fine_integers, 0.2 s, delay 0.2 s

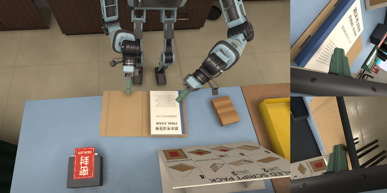R 563 -159 17, 87 -6 -49, -48 3 -87, 0. L 627 68 71, 45 -59 -67, 41 -53 74, 0. Base. Camera 983 -119 882, -42 4 -91, 2 100 3
56306,-15932,1694,-15285,16316,-9606,0,62736,6840,7127,22046,7466,3224,0,0,0,0

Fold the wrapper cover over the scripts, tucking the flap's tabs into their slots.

54987,-18774,4248,-14463,15440,-10450,0,62736,6800,7159,22062,7463,3210,7,-5,-1,0
